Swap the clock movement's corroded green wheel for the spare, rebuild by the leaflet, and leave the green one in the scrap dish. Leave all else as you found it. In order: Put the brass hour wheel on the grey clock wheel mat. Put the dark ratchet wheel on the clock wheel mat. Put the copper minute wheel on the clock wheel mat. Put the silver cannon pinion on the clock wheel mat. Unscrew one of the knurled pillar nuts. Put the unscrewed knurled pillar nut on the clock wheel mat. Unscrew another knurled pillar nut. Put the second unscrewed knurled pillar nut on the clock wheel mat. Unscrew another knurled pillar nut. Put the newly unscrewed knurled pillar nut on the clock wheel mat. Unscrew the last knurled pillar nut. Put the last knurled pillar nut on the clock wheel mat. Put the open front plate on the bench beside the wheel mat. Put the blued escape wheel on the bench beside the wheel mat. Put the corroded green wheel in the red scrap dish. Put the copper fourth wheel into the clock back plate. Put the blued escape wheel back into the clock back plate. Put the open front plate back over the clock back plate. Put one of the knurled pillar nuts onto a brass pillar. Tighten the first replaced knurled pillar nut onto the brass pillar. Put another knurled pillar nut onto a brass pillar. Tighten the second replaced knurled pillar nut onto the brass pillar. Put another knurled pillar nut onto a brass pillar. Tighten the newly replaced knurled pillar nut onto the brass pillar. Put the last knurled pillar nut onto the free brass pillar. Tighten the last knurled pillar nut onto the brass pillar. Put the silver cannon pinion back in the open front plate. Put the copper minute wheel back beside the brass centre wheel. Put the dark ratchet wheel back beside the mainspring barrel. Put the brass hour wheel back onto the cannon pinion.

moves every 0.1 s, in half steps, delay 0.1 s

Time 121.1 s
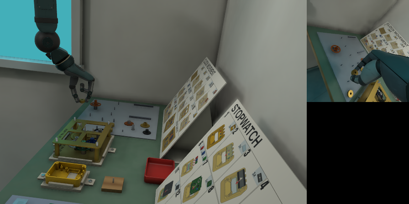C519 R443587481500600499593501538008t515530624i515562626m507545563e408447463

R497566507
R497542502
R498524501t501506498i501494498
R499512498t500502500i500498500
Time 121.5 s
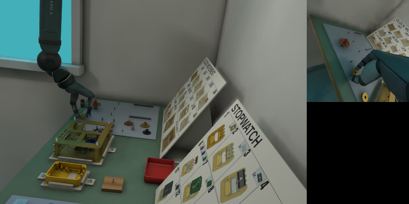C519 R443602483500600500592500539008t515530624i515562626m507545563e414461467

Rt500499500i500501500
Rt500497500i500504500
Rt500496500i500506500
Rt500494500i499509500m500499505
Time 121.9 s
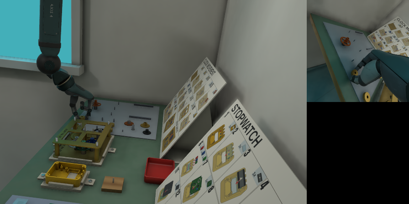C519 R442603483500600500592500539011t515528624i515562626m507545563e414462467

Ri499509500m500499504
Rt500499500i499508500m500499508
Rm500500506
Rm500500506
